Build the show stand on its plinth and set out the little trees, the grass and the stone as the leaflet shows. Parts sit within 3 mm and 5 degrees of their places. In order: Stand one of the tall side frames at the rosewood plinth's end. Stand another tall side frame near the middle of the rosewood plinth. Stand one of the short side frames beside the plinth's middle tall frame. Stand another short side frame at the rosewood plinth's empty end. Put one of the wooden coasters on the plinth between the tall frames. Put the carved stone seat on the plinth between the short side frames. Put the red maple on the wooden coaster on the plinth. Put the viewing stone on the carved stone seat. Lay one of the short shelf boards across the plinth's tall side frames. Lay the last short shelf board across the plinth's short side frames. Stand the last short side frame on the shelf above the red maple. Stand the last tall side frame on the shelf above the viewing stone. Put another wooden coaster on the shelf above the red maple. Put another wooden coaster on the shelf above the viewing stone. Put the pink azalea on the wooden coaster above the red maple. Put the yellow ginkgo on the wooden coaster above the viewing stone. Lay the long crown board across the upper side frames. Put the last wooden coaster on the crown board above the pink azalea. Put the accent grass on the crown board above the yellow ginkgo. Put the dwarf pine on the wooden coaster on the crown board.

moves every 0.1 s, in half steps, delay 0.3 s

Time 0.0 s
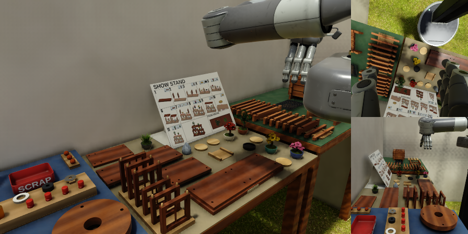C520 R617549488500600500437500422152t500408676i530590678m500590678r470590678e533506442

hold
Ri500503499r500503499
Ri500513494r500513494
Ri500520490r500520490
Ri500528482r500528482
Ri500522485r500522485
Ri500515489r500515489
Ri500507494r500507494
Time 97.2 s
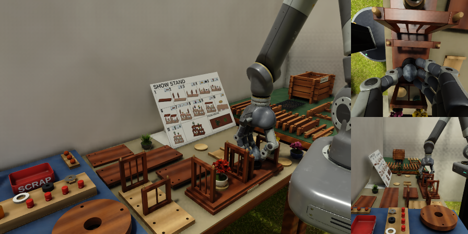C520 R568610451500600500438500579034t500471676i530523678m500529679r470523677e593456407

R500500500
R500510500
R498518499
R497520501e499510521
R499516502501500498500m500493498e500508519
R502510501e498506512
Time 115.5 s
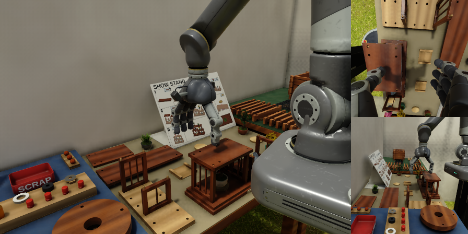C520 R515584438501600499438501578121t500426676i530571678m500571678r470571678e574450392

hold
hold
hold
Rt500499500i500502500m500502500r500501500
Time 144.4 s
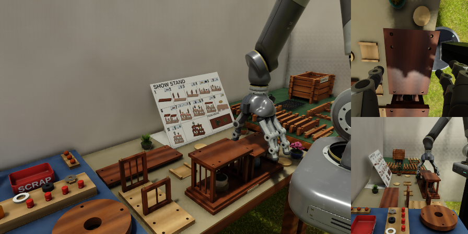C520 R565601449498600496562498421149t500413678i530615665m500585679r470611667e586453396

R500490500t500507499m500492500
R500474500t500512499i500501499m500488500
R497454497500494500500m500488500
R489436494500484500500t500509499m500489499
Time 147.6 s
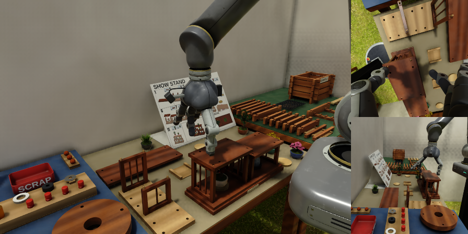C520 R514581420501600501455499590103t500435676i530623659m500562678r470623659e582451383

R465500480499438502500
R465500480500440500500
R463500477500440500500
R461500478499440502500
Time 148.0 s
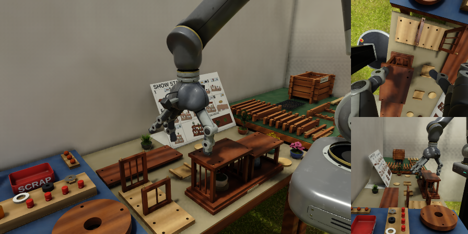C520 R506581415500600501419500559103t500435676i530623659m500562678r470623659e578452385

R463500477497438501500
R463500479498438499500
R463510479500440500500e475512523
R463526479500440500500
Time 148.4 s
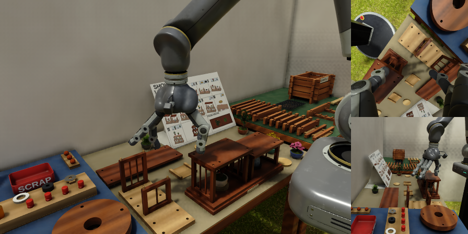C520 R497581410500600501401499515103t500435676i530623659m500562678r470623659e573454387

R465536480500440500500
R465540480499444502500
R472542482499454502500
R482542490500468500500
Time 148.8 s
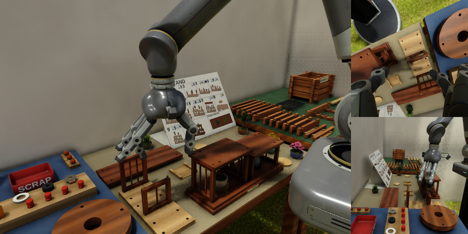C520 R489585405500600500405500468103t500435676i530623659m500562678r470623659e566458393

R491536495500484500500
R496526499499494502500
R501516498
R502508501
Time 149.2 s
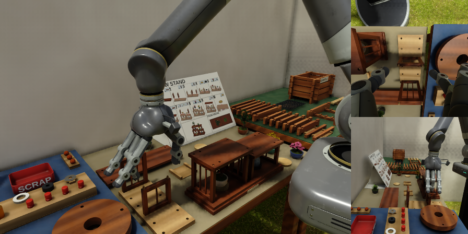C520 R484594402501600500420501440103t500435676i530623659m500562678r470623659e558462398

R500504500
hold
hold
hold
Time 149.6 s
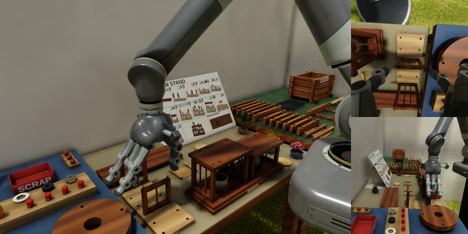C520 R484598402500600500421500439103t500435676i530623659m500562678r470623659e557463399

R500514500
R500528500
R500538500
R500538500
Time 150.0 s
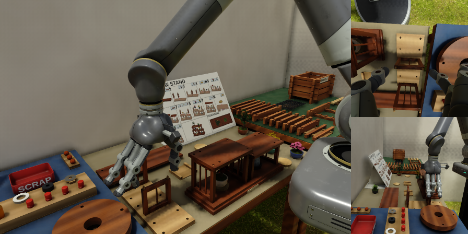C520 R483599402500600500420500440103t500435676i530623659m500562678r470623659e557463399

R500530500502500501500
R500518500
R500508500
hold
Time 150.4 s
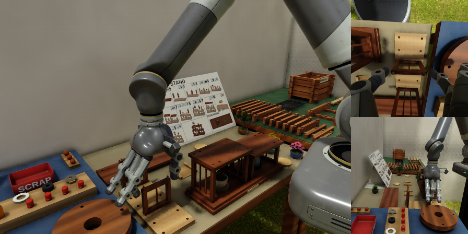C520 R483607402500600500420500440103t500435676i530623659m500562678r470623659e552466401

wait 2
Rt500508500i500502498m500492500r500502498
Rt500502500m500497500
Rt500511500i500499500m500484500r500499500
Rt500504500i500502498m500496500r500503498
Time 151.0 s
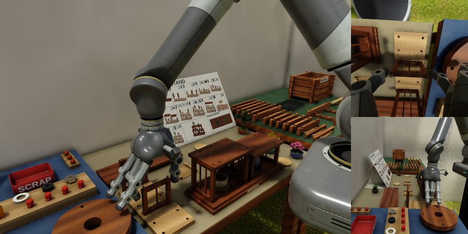C520 R483608402500600500420500440103t500435676i530623659m500562678r470623659e551467401

Rt500507500m500496500
Rt500504500i500504496m500489499r500504496
Rt500514499i500500499m500473496r500499501
Rt500523497i500496503m500458491r500494505
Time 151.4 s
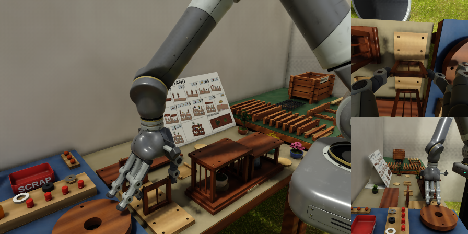C520 R483608402500600500420500440089t500441676i530619662m500554678r470620661e551467401

Ri500494505m500462492r500492506
Rt500524497i500495504r500492506
R500498500t500521498i500496502m500467494r500492505
R500496500t500519498i500497502m500471495r500492505
